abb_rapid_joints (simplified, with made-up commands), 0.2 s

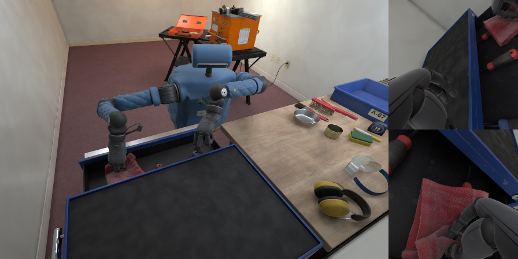R joints 132 102 -99 114 73 -93 23, 410 -575 34, -28 -10 -96, 92 -31 -24, 4, tips 12 34 124, 24 54 124, 6 56 124, -14 43 57. L joints 127 -15 -86 62 84 -63 20, 560 -237 163, 25 5 -97, -49 87 -8, 60, tips 17 -8 124, 27 -85 125, 6 -85 124, -13 -40 67. Torso joints 185. Camera 1043 -533 715, -69 34 -64, 42 91 3
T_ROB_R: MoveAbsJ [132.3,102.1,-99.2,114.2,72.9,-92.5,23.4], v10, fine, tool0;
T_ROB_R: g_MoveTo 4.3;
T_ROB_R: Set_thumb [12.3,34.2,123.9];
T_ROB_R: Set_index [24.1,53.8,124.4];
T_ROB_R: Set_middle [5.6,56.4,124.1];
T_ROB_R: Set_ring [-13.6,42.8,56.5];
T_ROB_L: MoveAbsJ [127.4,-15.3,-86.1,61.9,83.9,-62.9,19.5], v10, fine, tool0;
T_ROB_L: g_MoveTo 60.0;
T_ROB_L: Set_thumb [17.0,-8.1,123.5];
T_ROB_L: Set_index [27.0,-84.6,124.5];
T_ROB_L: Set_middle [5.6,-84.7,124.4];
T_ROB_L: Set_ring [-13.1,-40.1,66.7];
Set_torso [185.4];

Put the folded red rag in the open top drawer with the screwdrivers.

T_ROB_R: MoveAbsJ [132.0,98.8,-97.5,111.1,74.9,-98.4,22.0], v80, fine, tool0;
T_ROB_R: g_MoveTo 0.0;
T_ROB_R: Set_thumb [19.0,56.7,116.1];
T_ROB_R: Set_index [23.3,43.6,120.4];
T_ROB_R: Set_middle [5.6,47.8,120.2];
T_ROB_R: Set_ring [-13.4,42.7,56.7];
T_ROB_L: MoveAbsJ [127.5,-15.2,-86.1,62.1,83.9,-62.9,19.6], v10, fine, tool0;
T_ROB_L: g_MoveTo 59.8;
T_ROB_L: Set_thumb [17.2,-8.7,123.6];
T_ROB_L: Set_index [27.1,-84.1,124.5];
T_ROB_L: Set_middle [5.6,-84.6,124.4];
T_ROB_L: Set_ring [-13.3,-39.9,66.5];
